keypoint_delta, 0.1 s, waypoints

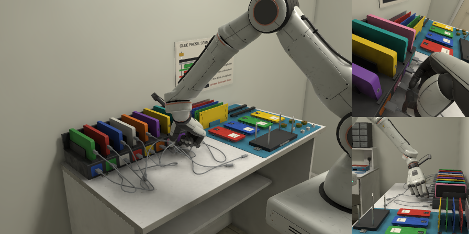R -5 555 1195, -33 92 21, 69 8 72, 0, tips 24 52 154, 26 82 156, 9 62 105, -14 57 94, -30 55 85. Base. Camera 572, -1 34 94, 100 2 0

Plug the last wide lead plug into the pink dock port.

R499500501501500501502500501t502511495i503486494m500500495r500501497l501500496 B500500500
